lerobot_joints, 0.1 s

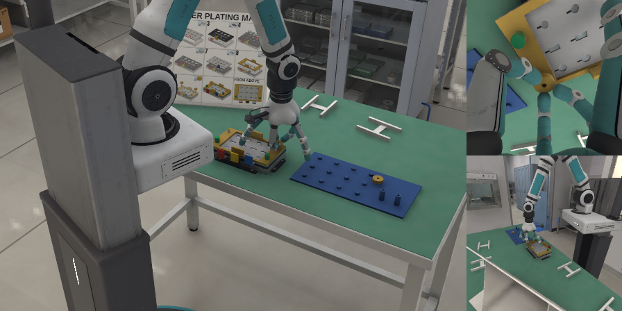R joints 2 27 130 11 22 -43, 462 1 52, 4 7 -100, 86 50 7, 22, tips 0 -18 133, 93 -31 143, 12 15 133, -11 15 133, -93 -30 143. Torso joints 715. Base. Camera -474 -977 919, 52 65 -56, 78 -63 -1
{"j1.pos": 2.4, "j2.pos": 27.1, "j3.pos": 129.6, "j4.pos": 11.1, "j5.pos": 21.7, "j6.pos": -42.7, "grip.pos": 14, "thumb_x.pos": 0.0, "thumb_y.pos": -18.4, "thumb_z.pos": 132.6, "index_x.pos": 93.4, "index_y.pos": -30.6, "index_z.pos": 143.0, "middle_x.pos": 11.5, "middle_y.pos": 15.3, "middle_z.pos": 132.8, "ring_x.pos": -11.1, "ring_y.pos": 15.1, "ring_z.pos": 132.8, "little_x.pos": -92.9, "little_y.pos": -30.0, "little_z.pos": 143.0, "t1.pos": 715.3, "forward.pos": 0.0, "left.pos": 0.0, "turn_left.pos": 0.0}

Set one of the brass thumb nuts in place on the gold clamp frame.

{"j1.pos": 2.5, "j2.pos": 27.0, "j3.pos": 129.6, "j4.pos": 11.1, "j5.pos": 21.8, "j6.pos": -42.7, "grip.pos": 11, "thumb_x.pos": 0.0, "thumb_y.pos": -16.9, "thumb_z.pos": 132.1, "index_x.pos": 93.8, "index_y.pos": -30.2, "index_z.pos": 142.3, "middle_x.pos": 11.0, "middle_y.pos": 13.8, "middle_z.pos": 132.3, "ring_x.pos": -10.6, "ring_y.pos": 14.1, "ring_z.pos": 132.2, "little_x.pos": -92.9, "little_y.pos": -30.2, "little_z.pos": 142.9, "t1.pos": 715.3, "forward.pos": 0.0, "left.pos": 0.0, "turn_left.pos": 0.0}
